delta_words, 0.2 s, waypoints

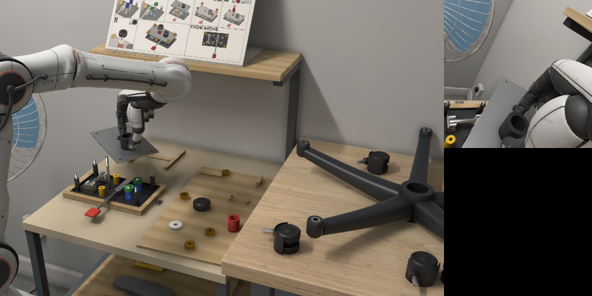R -253 618 1328, -22 97 14, -50 -23 83, 20, tips 21 38 176, 22 95 178, 9 64 89, -15 61 79, -31 60 72. Base. Camera 785, 0 44 90, 100 -1 0

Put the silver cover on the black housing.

R down 1 near 9 ccw 9 tipleft 1 close 15t502533489i505467488m500500500r500500500l501500500 B500500500
